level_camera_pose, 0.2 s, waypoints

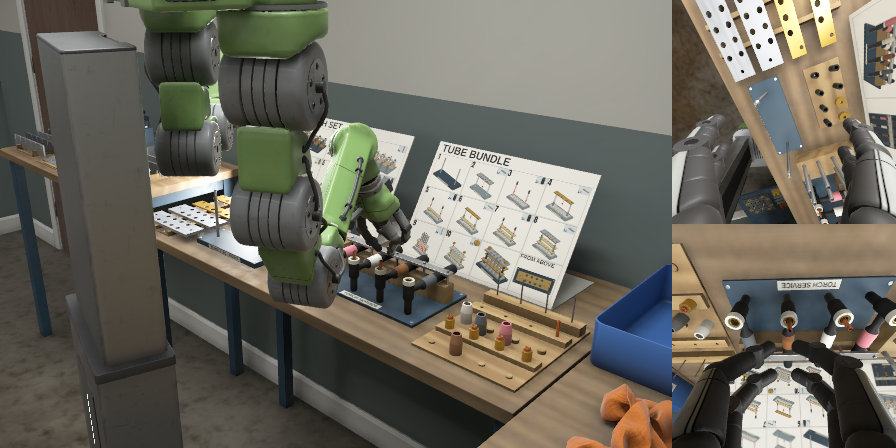R 108 536 1302, 31 90 32, -71 0 70, 17, tips 18 -16 146, 18 17 146, -18 16 146, -18 -16 147. L -257 460 1661, 0 100 0, 92 0 40, 126, tips 18 74 147, 18 -74 147, -18 -74 147, -18 74 147. Base. Camera 1529, 0 35 93, 100 0 0
R527634576531590532429500570017t500500500i500500500m500500500r500500500 L436615665500600500592500540126t500500500i500500500m500500500r500500500 B500500500

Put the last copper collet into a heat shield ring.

R537629571531590531429500570017i500501500
